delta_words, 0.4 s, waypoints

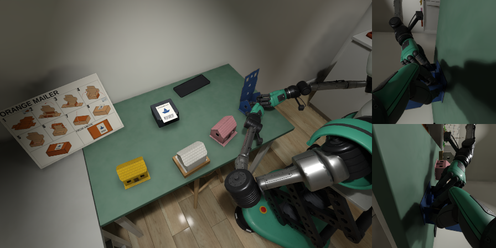R 400 832 756, -62 64 46, -68 -15 -71, 0, tips 14 37 123, 20 50 124, 4 51 124, -12 49 121, -28 52 110. L 330 835 697, -27 65 72, -88 15 -46, 0, tips 14 -37 124, 20 -50 124, 5 -49 124, -13 -49 121, -28 -51 109. Base. Camera 861, -1 80 60, 100 2 0

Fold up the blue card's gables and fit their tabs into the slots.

R left 3 down 6 near 1 tipnear 1 cw 5t508515495i500493497m500499499r500499500l500496499 L left 1 down 3 tipaway 0t506486495i500506497m499503499r501502499l500502499 B500500500
